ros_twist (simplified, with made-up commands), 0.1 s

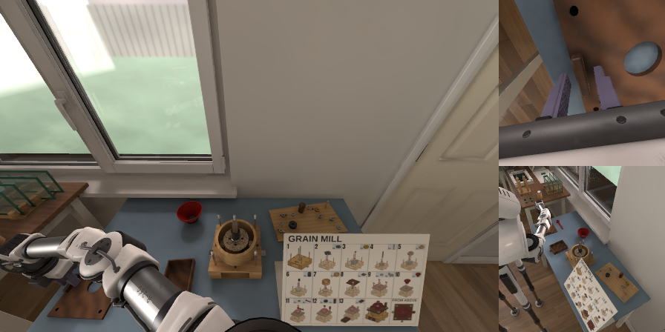R 381 680 31, 0 0 -100, 15 -99 0, 32. Base. Camera 256 16 722, 79 15 -60, 18 -98 0

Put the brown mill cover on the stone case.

twist: {linear: {x: -0.002, y: 0.000, z: -0.024}, angular: {x: 0.00, y: 0.00, z: 0.00}}
gripper: {position: 0.032}
cmd_vel: {linear: {x: 0.000, y: 0.000}, angular: {z: 0.00}}
